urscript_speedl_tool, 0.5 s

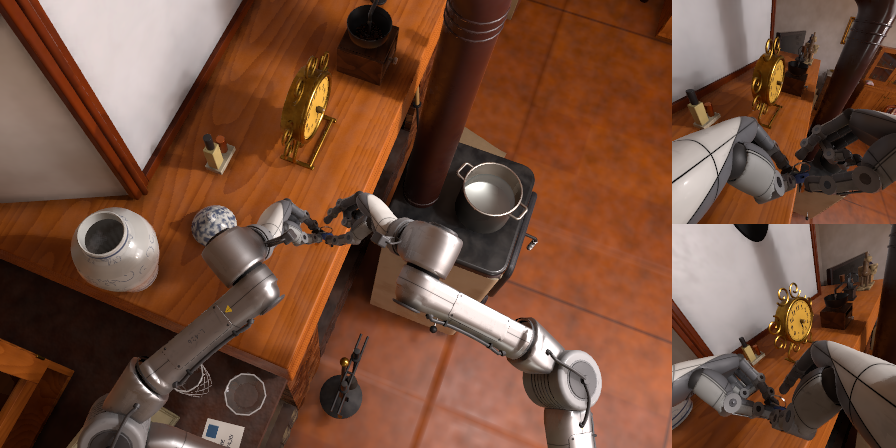R -3 1101 440, -74 67 -9, -5 9 100, 13, tips 15 30 134, 17 71 135, 7 47 80, -11 44 71. L -33 1121 435, 65 76 -4, 17 -19 -97, 0, tips 17 -43 134, 20 -58 136, 7 -49 68, -11 -47 60. Camera 2596, 1 93 38, 100 -1 0

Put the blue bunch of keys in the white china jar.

speedl(in_tool([-0.027, -0.017, -0.166, 0.00, 0.00, 0.00]), a=5) # right
rq_move(224) # right
set_thumb([0.000, 0.000, 0.000]) # right
set_index([0.000, 0.000, 0.000]) # right
set_middle([0.000, 0.000, 0.000]) # right
set_ring([0.000, 0.000, 0.000]) # right
speedl(in_tool([-0.022, 0.004, -0.067, 0.17, 0.05, -0.13]), a=5) # left
rq_move(255) # left
set_thumb([0.002, 0.001, -0.001]) # left
set_index([-0.001, 0.004, -0.002]) # left
set_middle([0.000, 0.000, 0.000]) # left
set_ring([0.000, 0.000, 0.000]) # left
